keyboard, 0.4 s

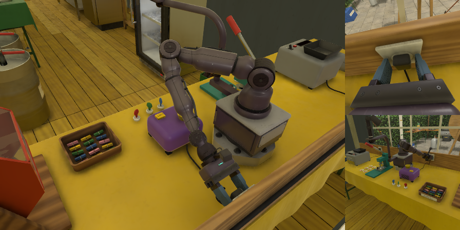R 187 592 390, 53 41 -74, -81 0 -58, 56. Camera 708, 2 63 78, 100 -3 0

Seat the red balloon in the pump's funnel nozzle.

> a7 r6 w9 i1
